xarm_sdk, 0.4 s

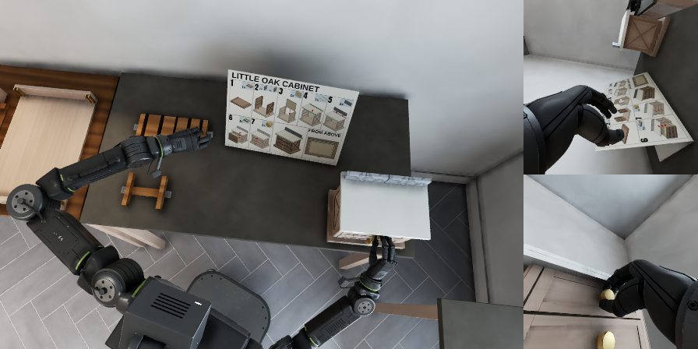R 534 -340 1049, 91 40 0, 18 -40 90, 13, tips 13 27 104, 20 51 105, 5 53 105, -8 34 54, -18 33 48. L 519 270 1121, 71 0 -71, -36 86 -35, 28, tips 13 -19 104, 20 -59 105, 5 -60 106, -8 -34 55, -18 -33 50. Base. Camera 212 -110 2087, 29 16 -94, 50 -87 1
right.set_servo_cartesian([533.9, -339.9, 1049.3, 90.0, -25.9, 113.9])
right.set_gripper_position(135)
right.move_thumb(13.1, 26.6, 104.5)
right.move_index(20.0, 51.5, 104.6)
right.move_middle(5.4, 52.6, 104.7)
right.move_ring(-8.1, 33.9, 53.7)
right.move_little(-17.9, 32.6, 48.5)
left.set_servo_cartesian([519.5, 269.6, 1120.5, -153.5, 37.6, -140.4])
left.set_gripper_position(295)
left.move_thumb(12.6, -19.0, 104.4)
left.move_index(19.7, -59.2, 105.1)
left.move_middle(5.1, -59.8, 105.6)
left.move_ring(-8.4, -34.2, 55.2)
left.move_little(-18.2, -32.7, 49.9)
base.move(0.0, 0.0, 0.0)

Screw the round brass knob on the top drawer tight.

right.set_servo_cartesian([534.4, -338.2, 1048.0, 89.8, -37.3, 114.1])
right.set_gripper_position(0)
right.move_thumb(16.5, 59.0, 88.1)
right.move_index(17.5, 36.9, 99.0)
right.move_middle(4.1, 36.5, 96.7)
right.move_ring(-8.1, 33.9, 50.7)
right.move_little(-17.4, 32.8, 45.4)
left.set_servo_cartesian([519.1, 269.8, 1120.7, -153.5, 37.6, -140.4])
left.move_thumb(12.7, -18.3, 104.4)
left.move_middle(5.1, -60.6, 105.6)
left.move_ring(-8.5, -34.8, 55.0)
left.move_little(-17.5, -32.8, 49.2)
base.move(0.1, 0.0, 0.0)
